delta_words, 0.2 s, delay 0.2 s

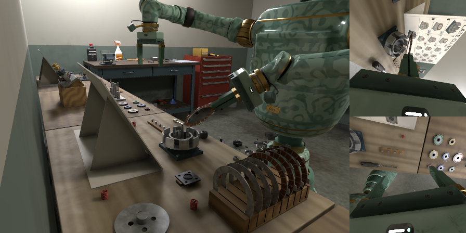R -102 81 976, -1 100 0, -78 -1 63, 110. L 126 175 646, -83 56 9, -56 -82 -6, 2. Base. Camera 342, 1 31 95, 100 -2 0

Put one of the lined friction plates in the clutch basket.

R right 0 tipaway 0 L left 46 down 53 away 24 tipnear 4 cw 10 tipleft 20 close 2 B500500500
